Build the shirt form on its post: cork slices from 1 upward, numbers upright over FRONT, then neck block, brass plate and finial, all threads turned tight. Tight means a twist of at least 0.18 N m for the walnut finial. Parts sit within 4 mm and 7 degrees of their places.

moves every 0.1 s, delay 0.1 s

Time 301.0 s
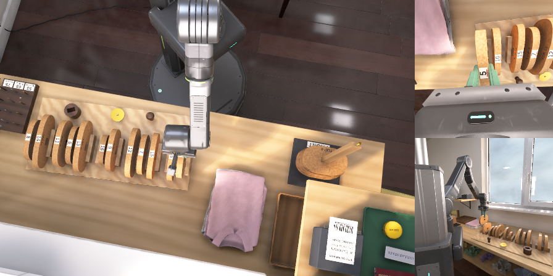C578 R484823304502600493401503516020e501690361

R518467488483506494500
R521467488483506494500
R523467487483506494500
R526468487483505494500
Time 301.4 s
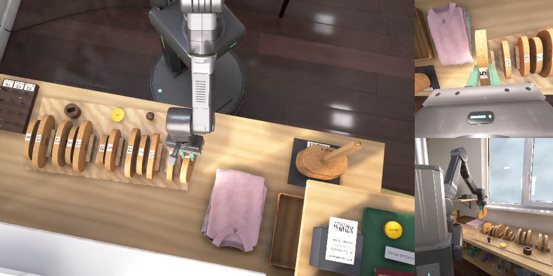C578 R491808299508595469404516523020e503682375

R527469488483505493500
R529469489483505492500
R531468490484505492500
R533469491484505491500
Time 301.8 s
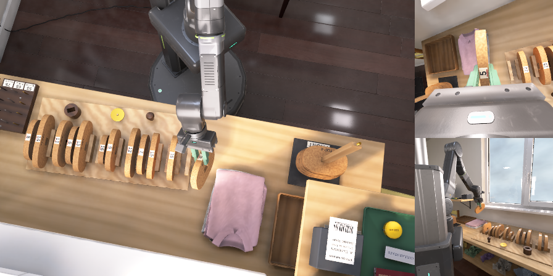C578 R503795293513583445408531525020e506677386

R534469492484505491500
R535470493485505491500
R537470495485505490500
R538470497485506489500
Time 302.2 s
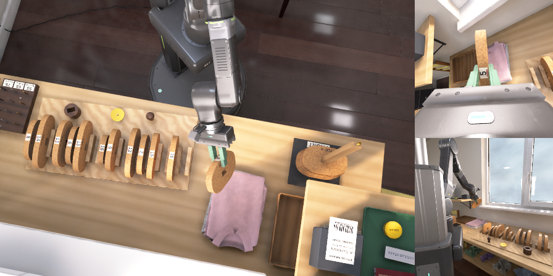C578 R519780289519563425417551522020e510673396

R539470499486506489500
R541470500487506488500
R543471502487506488500
R544472504487506488500
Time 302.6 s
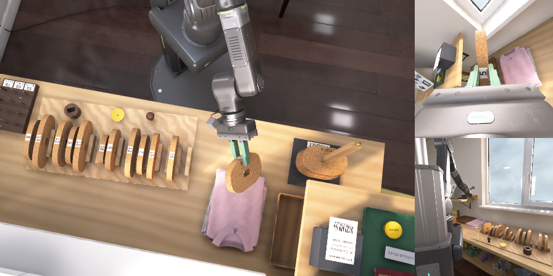C578 R533770288520546413427566518020e512672400

R544473506488506487500
R545476508488506486500
R547477510489507486500
R548479512490507486500
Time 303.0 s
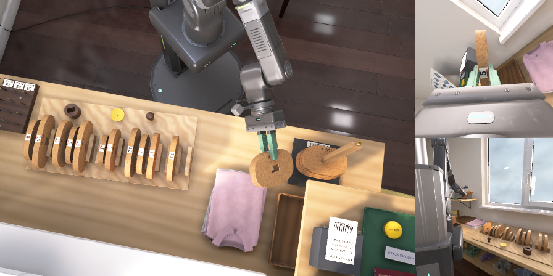C578 R552759290517525405443581511020e518672402

R548481513491508486500
R548484514492509486500
R548486515492509486500
R547489515493509486500
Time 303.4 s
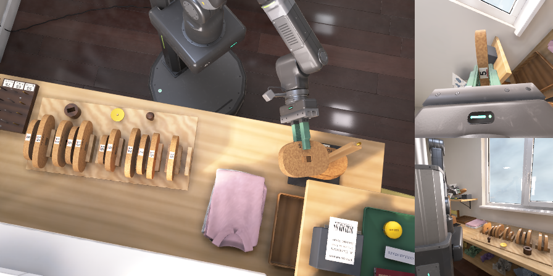C578 R573751295508510401463593506020e528675402

R547492515494510486500
R545494514495511486500
R544497514496512486500
R541501513497512486500
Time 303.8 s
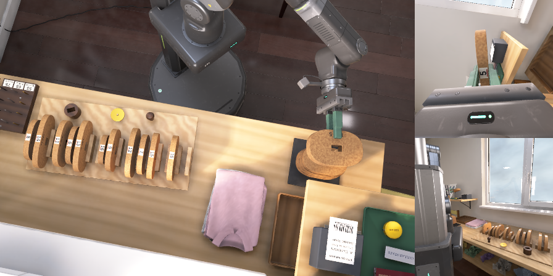C578 R594747302493501400484599502020e544680400

R539506512498511488500
R534510509499506493500
R527514507
R514513504500498500500
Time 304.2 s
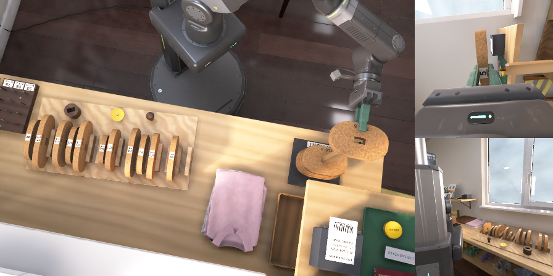C578 R612750307478500402500600500020e559689398

R504510501
R499505500
hold
hold
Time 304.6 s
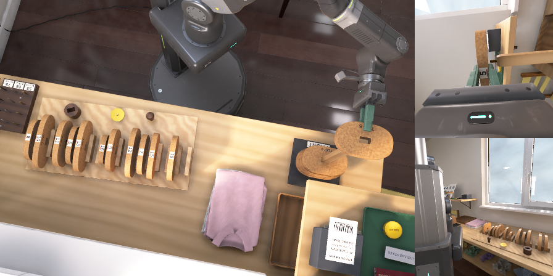C578 R616755308480500402500600500020e563692398

hold
hold
R498499500
R497499499
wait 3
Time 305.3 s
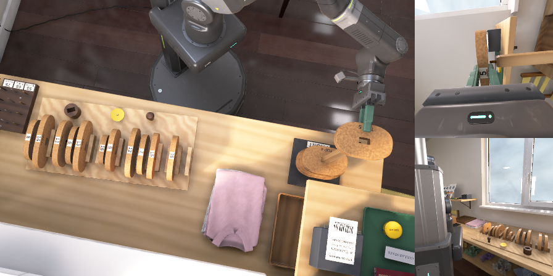C578 R615755307480500402500600500020e563692397

R497504500
R497509499
R497512499
R498513500
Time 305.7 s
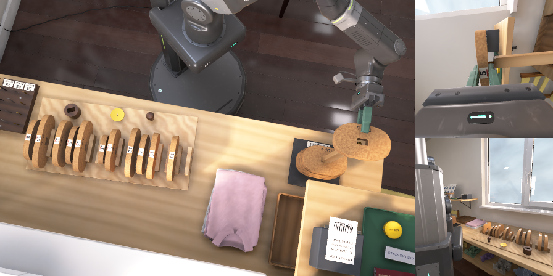C578 R615757307480500402500600500020e564693397

R498511500
R499510500
R499512500
R499517501
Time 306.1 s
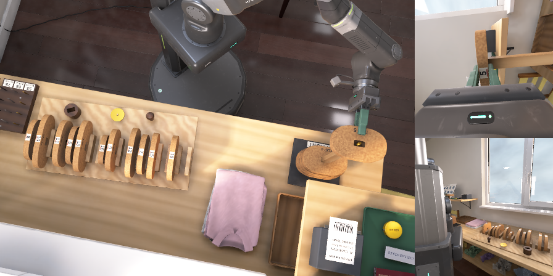C578 R615764307480500402500600500020e567696395

R498527500
R498537500
R499545500
R499549500
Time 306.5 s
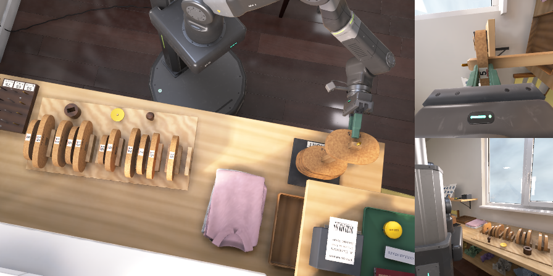C578 R615776307480500402500600500020e572701393

R498551500
R498551501
R498552501
R499551500
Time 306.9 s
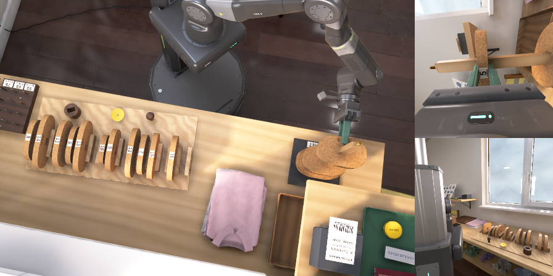C578 R615799307480500402500600500020e583715388

R499550500
R498548501
R498540501
R498530500
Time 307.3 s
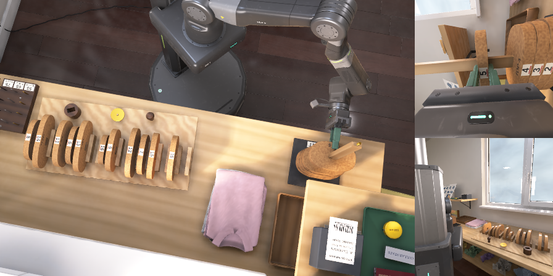C578 R615821307480500402500600500020e592732384

R498520500
R498513500500501500510
R499506501500501500506
hold
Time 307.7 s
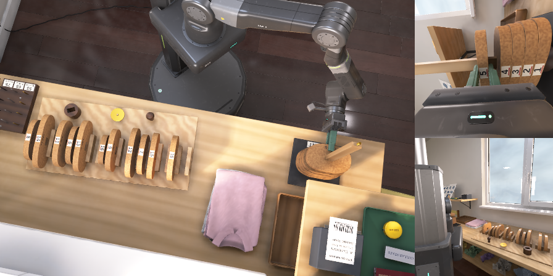C578 R615829307480500402500600500020e595741383

hold
hold
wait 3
R499500501
R499501504
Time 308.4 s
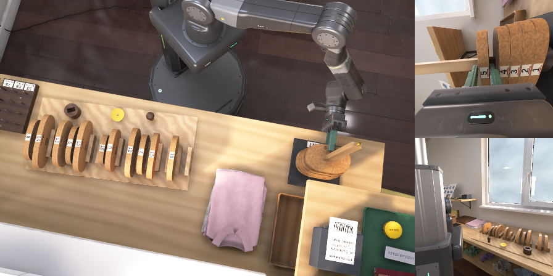C578 R615829307479500402500600500026e595742383

R500501508
R501500513
R503500517
R501499520500499501500
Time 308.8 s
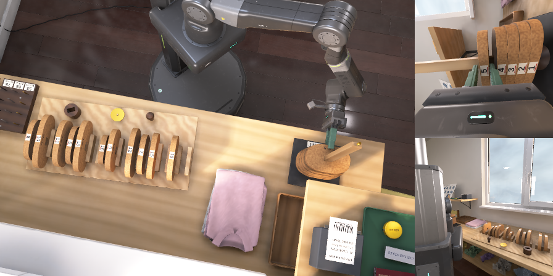C578 R615830310479500402500600500026e596742385

R492498523502498504500
R480496524503498507500
R464495514504499509500
R452495503506501511500
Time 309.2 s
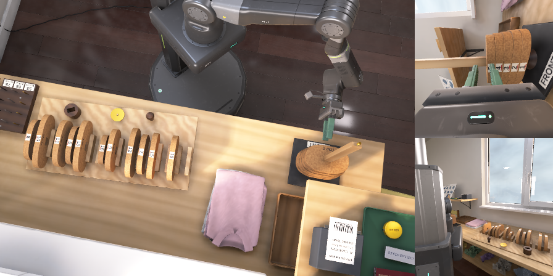C578 R611829321482502402492600503026e596736390

R450496496509500513500
R455497494511497514500
R457498492512495513500
R456499491513496512500
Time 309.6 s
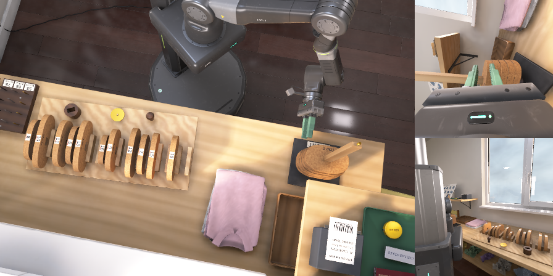C578 R593828319483510402475596514026e590728386

R453500491514496512500
R451500490514496512500
R448500489515497511500
R447500489515497509500
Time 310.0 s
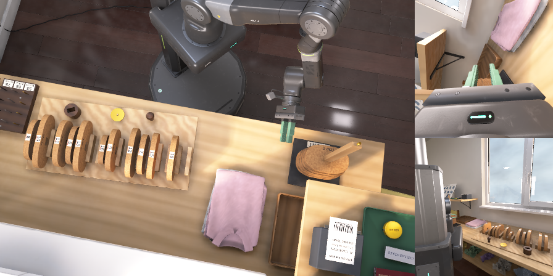C578 R570828314487529405455583532026e575715376

R446500489515497508500
R445501490515498507500
R445501491515499506500
R445501491514499505500
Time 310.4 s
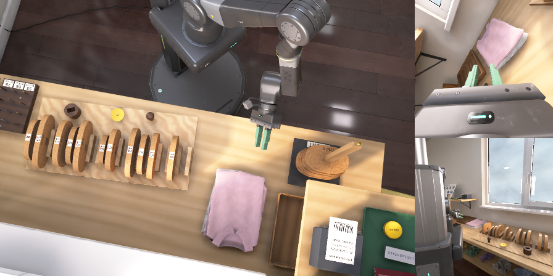C578 R550828310486546412445570546026e562707368

R445501491513499504500
R445501492513499503500
R445501494512498502500
R445500494511498501500
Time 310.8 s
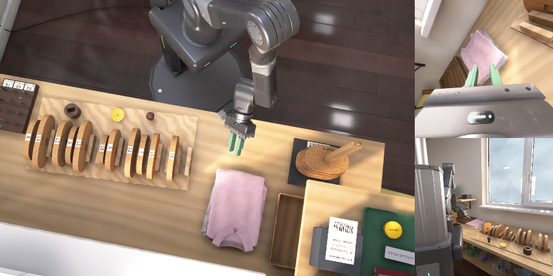C578 R526829306484562423440556557026e540699361

R446500494511498501500
R446501495510498501500
R446501497509497501500
R445501498509496501500
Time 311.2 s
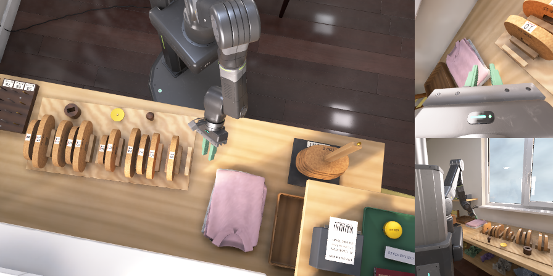C578 R503830303486574434437545563026e518694358

R445500499509495501500
R446500499508495501500
R446500501508494502500
R446501502508494502500
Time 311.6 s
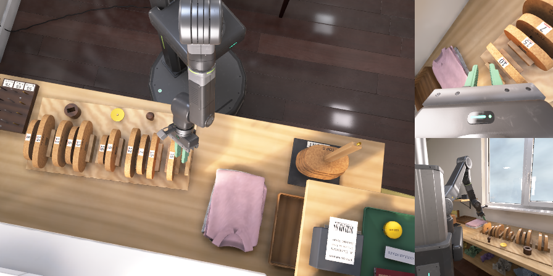C578 R479830302490582443432536564026e499693359

R445501504508493502500
R445501505508492502500
R445501506508492501500
R446501506508491502500
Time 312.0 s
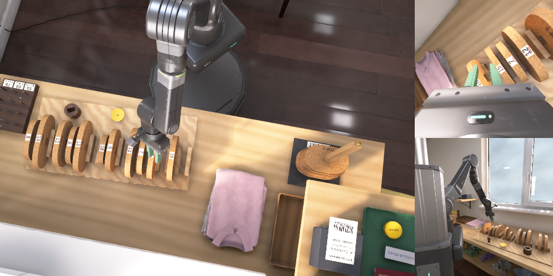C578 R455831302493588453424526559026e483694360

R446500507508490502500
R447499508508489502500
R446499509509489503500
R447499511509489503500
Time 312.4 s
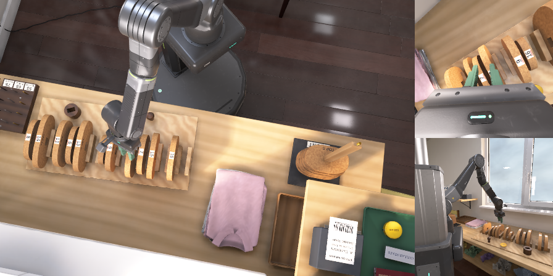C578 R431831305498593463415518550026e468697362

R447499512509489502500
R447499513510488502500
R447499514510488503500
R447500515511488503500
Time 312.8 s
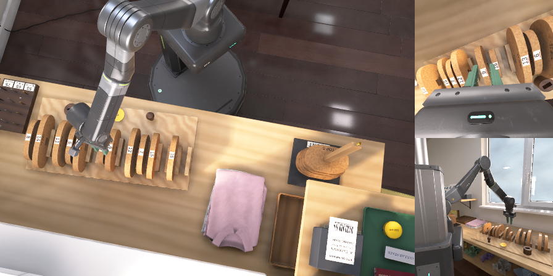C578 R405831310501598478406508534026e453705362

R448501516512488502500
R451501516512488501500
R458503515510490501500
R467506513507494501500
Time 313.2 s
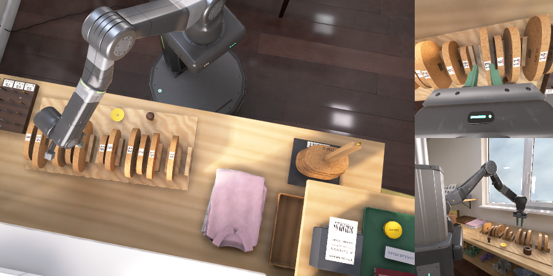C578 R385831316501600493402502519026e444714361

R482510508
R494511503501500501500
R500507500
hold
